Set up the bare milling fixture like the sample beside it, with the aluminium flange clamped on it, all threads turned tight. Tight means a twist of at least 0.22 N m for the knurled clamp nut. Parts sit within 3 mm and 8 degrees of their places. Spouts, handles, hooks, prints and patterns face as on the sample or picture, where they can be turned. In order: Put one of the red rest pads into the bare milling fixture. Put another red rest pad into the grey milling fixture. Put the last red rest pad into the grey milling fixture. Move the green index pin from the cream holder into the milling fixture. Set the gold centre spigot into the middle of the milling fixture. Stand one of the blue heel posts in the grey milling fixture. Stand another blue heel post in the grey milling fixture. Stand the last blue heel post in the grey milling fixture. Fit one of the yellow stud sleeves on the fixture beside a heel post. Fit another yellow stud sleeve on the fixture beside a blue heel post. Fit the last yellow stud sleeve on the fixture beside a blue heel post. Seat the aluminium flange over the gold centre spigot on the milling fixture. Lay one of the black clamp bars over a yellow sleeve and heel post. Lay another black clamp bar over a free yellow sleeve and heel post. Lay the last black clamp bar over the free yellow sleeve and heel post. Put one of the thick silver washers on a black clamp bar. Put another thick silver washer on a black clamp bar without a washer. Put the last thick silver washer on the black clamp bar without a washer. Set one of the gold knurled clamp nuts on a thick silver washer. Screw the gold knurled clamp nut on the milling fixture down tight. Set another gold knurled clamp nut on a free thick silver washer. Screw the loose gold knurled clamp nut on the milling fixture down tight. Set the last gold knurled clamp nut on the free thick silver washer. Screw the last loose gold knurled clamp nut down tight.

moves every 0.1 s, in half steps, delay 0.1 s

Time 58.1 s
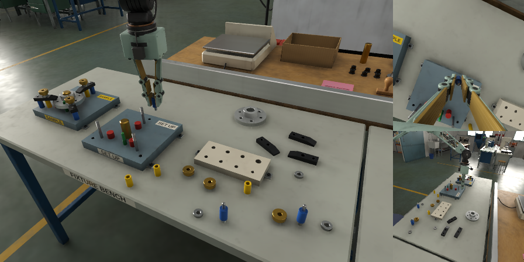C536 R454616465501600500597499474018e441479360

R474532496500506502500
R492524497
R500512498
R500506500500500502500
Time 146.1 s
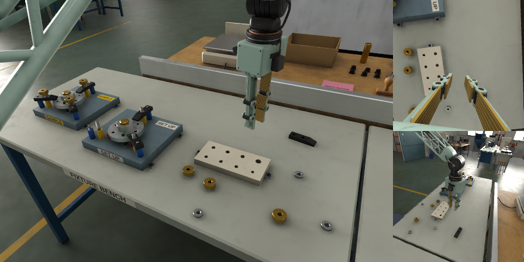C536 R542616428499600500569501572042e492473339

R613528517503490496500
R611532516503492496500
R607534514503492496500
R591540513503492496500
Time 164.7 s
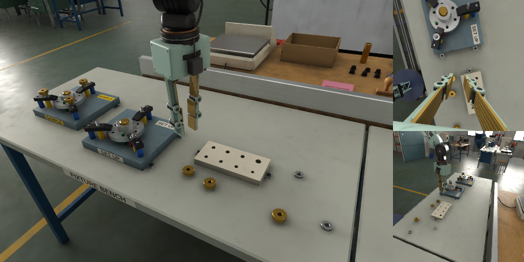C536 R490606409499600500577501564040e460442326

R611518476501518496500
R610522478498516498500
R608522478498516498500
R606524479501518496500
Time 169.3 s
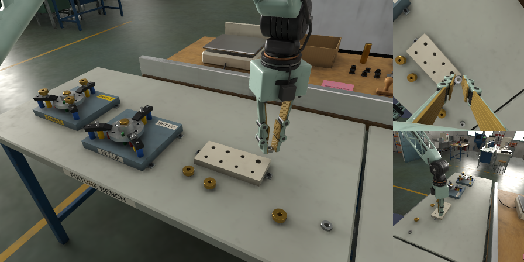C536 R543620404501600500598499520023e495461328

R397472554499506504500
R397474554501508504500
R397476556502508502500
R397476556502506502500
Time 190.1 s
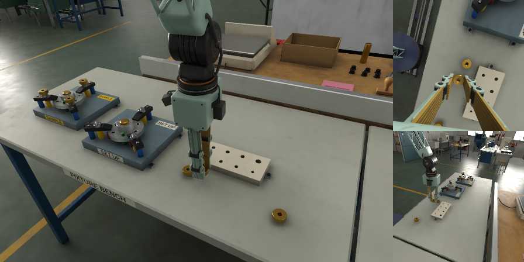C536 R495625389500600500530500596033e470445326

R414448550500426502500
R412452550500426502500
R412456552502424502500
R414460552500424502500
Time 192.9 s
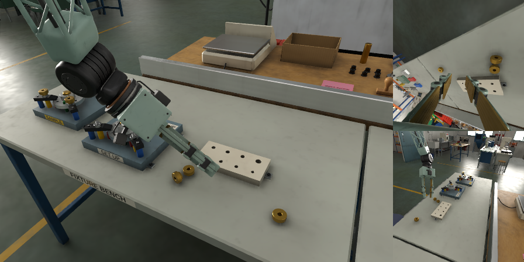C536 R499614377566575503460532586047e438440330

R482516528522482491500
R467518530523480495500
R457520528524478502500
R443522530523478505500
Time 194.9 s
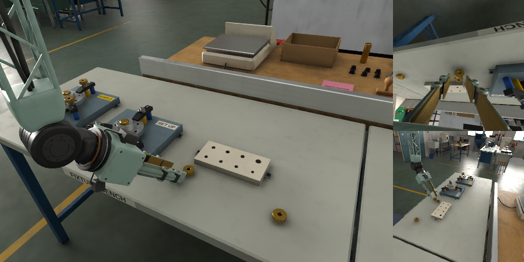C536 R475631387553571546434500576047e430452342

R500526498
R500518500
hold
hold
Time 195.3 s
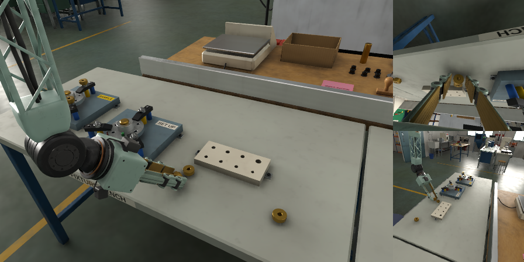C536 R476636388554571546434500576047e430458347

R500500500500500502475
hold
hold
hold
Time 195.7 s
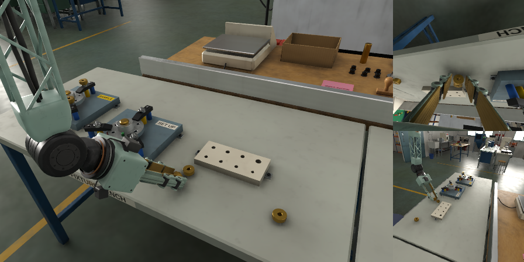C536 R476636388553571546434500576040e431458346

hold
hold
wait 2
R500484500
R500466500
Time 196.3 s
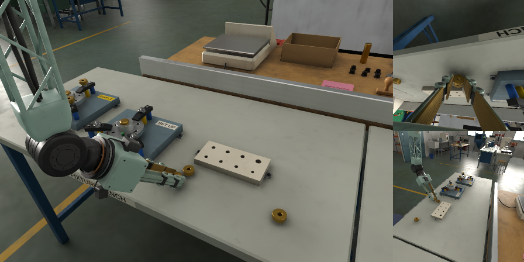C536 R476636388553571546434500576033e431458346

R502448500502504500500
R511444506506510501500
R542456518521534505500
R575474527537560509500
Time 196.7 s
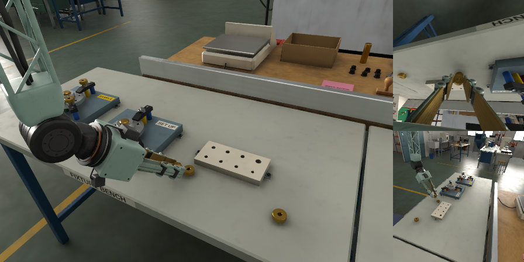C536 R477626388555570546438497579033e430450340

R597490530551576512500
R602492521555584508500
R600494511560586505500
R593496502560586503500
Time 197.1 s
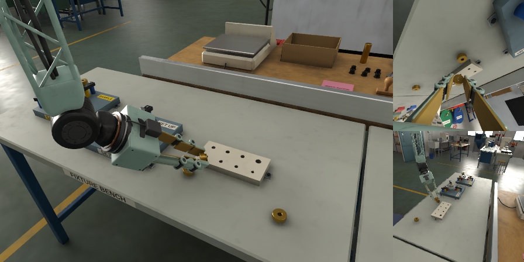C536 R496623393570562535488462592033e435453342

R584496490563582499500
R578496481563582499500
R570498476565582495500
R561498471566582493500
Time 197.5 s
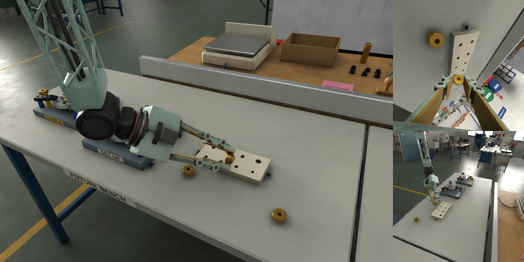C536 R513622391584553513537428559033e439462349

R549500467564580489500
R540500461564578489500
R528502460565578485500
R518500460563578483500
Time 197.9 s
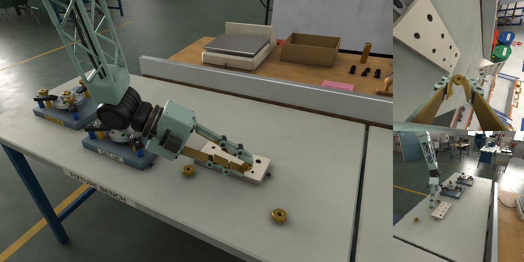C536 R523622384587548487548412495033e443470354

R507502465561578483500
R499502465559580480500
R488502470558580478500
R477502474556580478500
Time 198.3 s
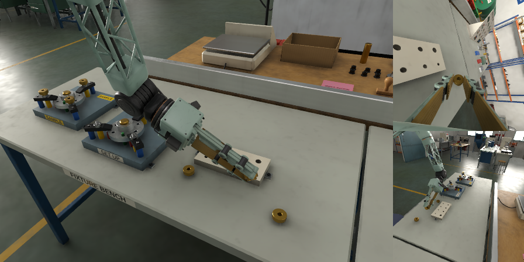C536 R524622377578549461517424438033e448475357

R466502481554580476500
R459502488550578475500
R452504495546580476500
R445504502542582476500
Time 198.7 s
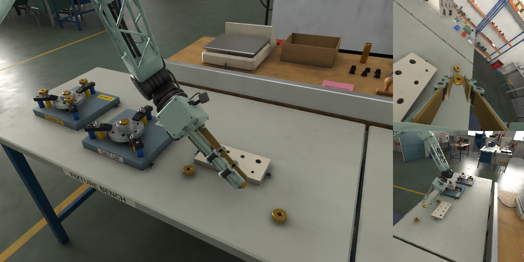C536 R517623373560555442463454419033e452478358

R438506511538582477500
R431508518534582477500
R425508527530582478500
R424508533525584479500
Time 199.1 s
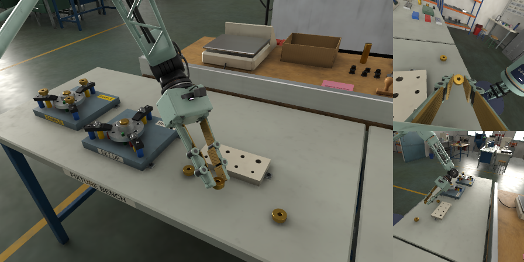C536 R503624376533564430417484446033e457481358

R425510540521580483500
R432516536514570488500
R452530525507548493500
R476544511502524498500
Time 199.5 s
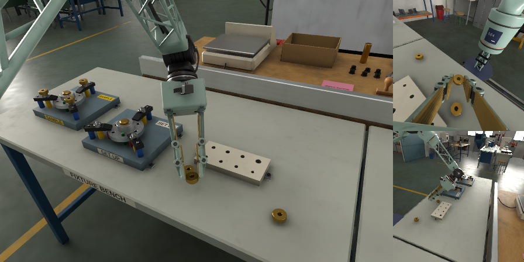C536 R489626384505570429400500493033e461486360

R494544501
R500534500
R500516500502500500500
hold
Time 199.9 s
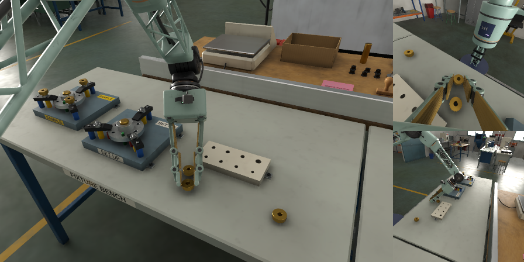C536 R487634385500570429400500500033e464493363

hold
hold
R502504500
R502508500
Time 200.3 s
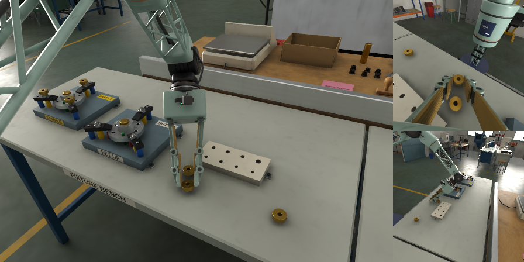C536 R487634385500571429400500500033e464492362

R502512500
R500510500
R500506500
hold
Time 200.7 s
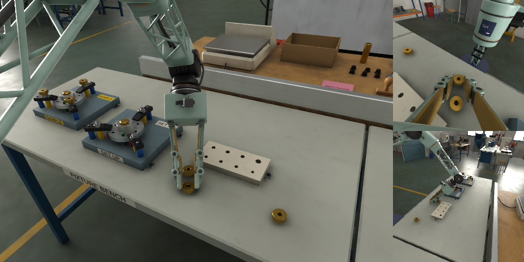C536 R487636385500570429400500500033e464494363

hold
hold
R500500500500500500510
hold
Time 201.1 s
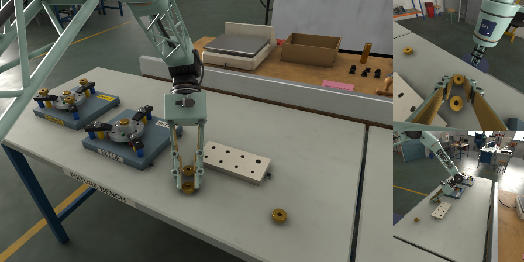C536 R487636385500571429400500500033e464494363

hold
R500500500
R500496500
R500482500
R500466500500500500506
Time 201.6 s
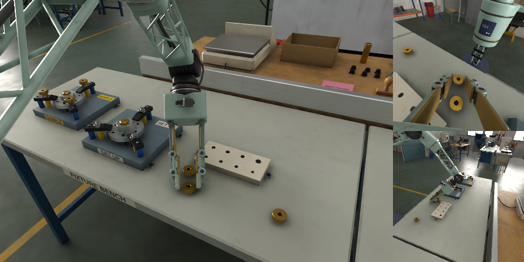C536 R487636385500571429400500500043e464494363

R500452500502500500500
R500450502504498503500
R501460504513496506500
R501478506523492509500
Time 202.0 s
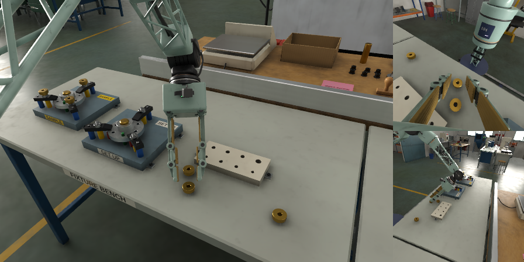C536 R487628385500572430400500499049e463487360

R501488506529490512500
R499492506532488513500
R501496504532488513500
R500496502531488511500
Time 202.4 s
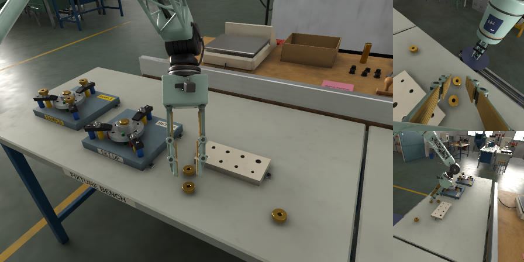C536 R487625386499583444401493491049e463473352

R499498504531488509500
R498498502531486509500
R498496498531486507500
R501500496529488506500
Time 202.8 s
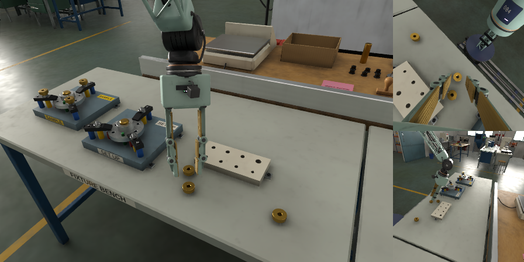C536 R487624386498593462403490480049e464459342

R499500494528488504500
R501502494528488502500
R499502490526488502500
R502504486526488502500
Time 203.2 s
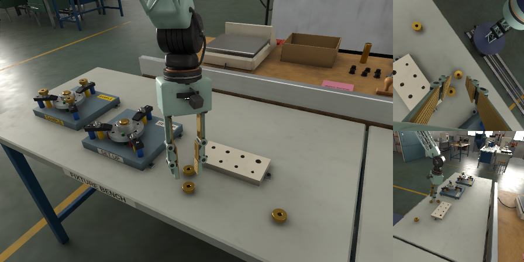C536 R487625385498598481405492469049e464449332

R502508484524488500500
R503512480521488497500
R500518486512492498500
R499522494
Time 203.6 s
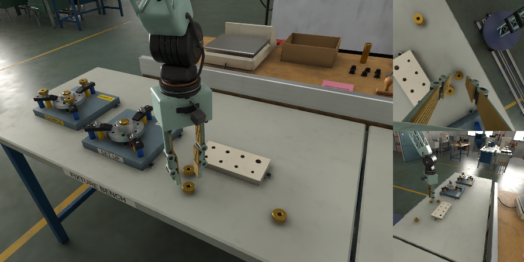C536 R487626382500600498408499460049e465442325

R500516500
hold
hold
hold
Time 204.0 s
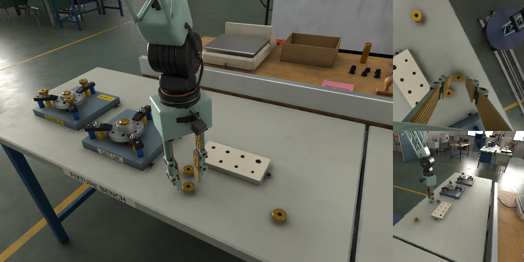C536 R487629381500600500409500458049e465443326

R500508500
R500516498
R500524500
R500528500
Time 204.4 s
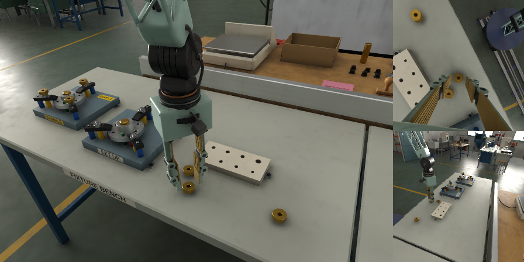C536 R487631381500600500409500459049e466444326

R500522500
R500516500
hold
hold
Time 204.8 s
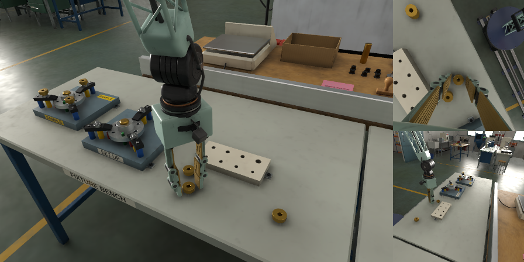C536 R487635381500600500409500459049e467447329

hold
R500500500500500500473
hold
hold
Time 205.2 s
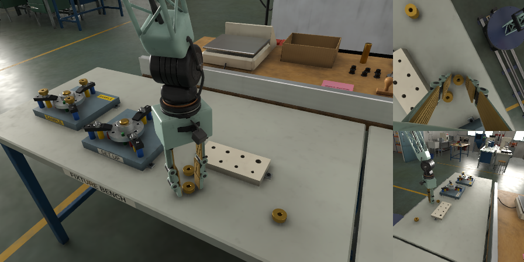C536 R487636381500600500409500459049e467447329

hold
hold
hold
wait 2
R498486500502496500500
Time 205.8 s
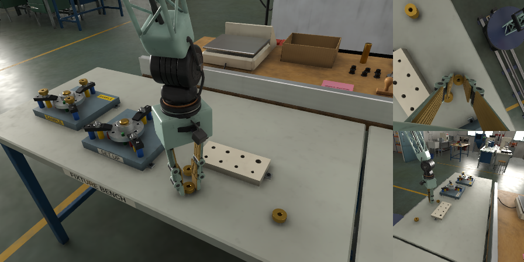C536 R487636381500600500409500459033e467447329

R495470503502486500500
R484452514500464500500
R472446524500442500500
R463448533498430500500
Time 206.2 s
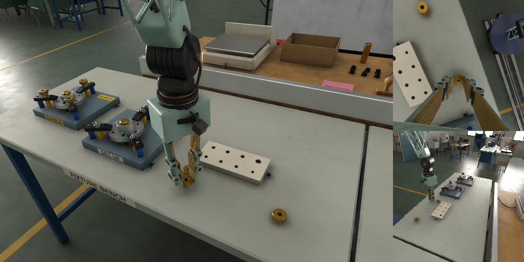C536 R485629383500600501417500444033e465444326

R461454535500426500500
R458462536500426500500
R458464536500426502500
R458468536500426502500
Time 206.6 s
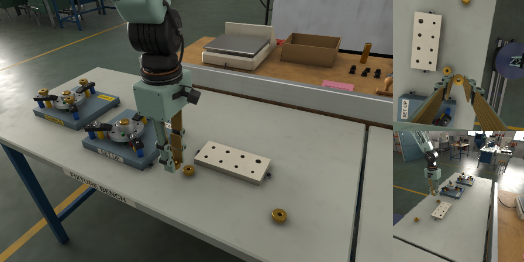C536 R477620390501600500457500410033e457439324

R460470537500426502500
R458470536502426500500
R458472536502426500500
R458474536502426502500
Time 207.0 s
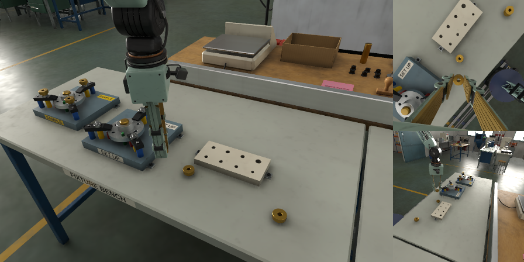C536 R469614398501600500509500400033e451438325

R458474536500426502500
R458474538500426502500
R458478536502426500500
R458480536502426500500
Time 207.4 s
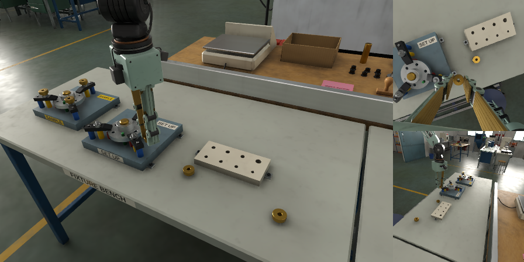C536 R460608405500600500559499419033e445438326

R458482536502426502500
R456486538500426502500
R458492538500426502500
R458502536502430500500
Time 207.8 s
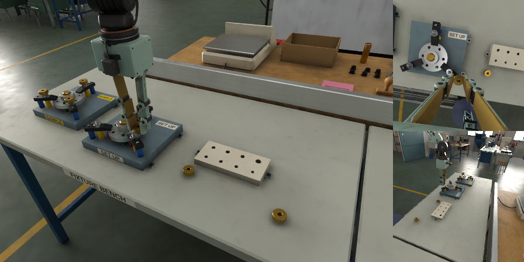C536 R451605413500600499592500460033e440439328

R465512531502436500500
R477520519502458500500
R491520509502480502500
R500514500
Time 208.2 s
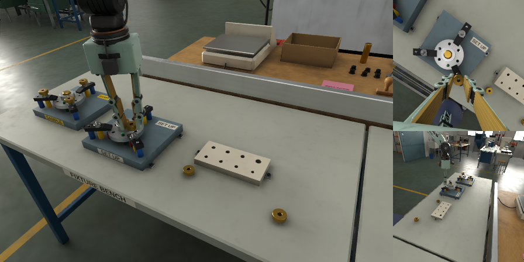C536 R445608418501600499600499497033e436442332

R502508500
hold
R500500500
hold
hold
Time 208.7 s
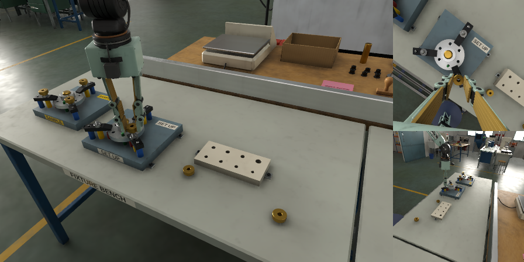C536 R445609418500600500600500498033e436443333

R500504500500500498500
R500510500
R498514500
R500514500
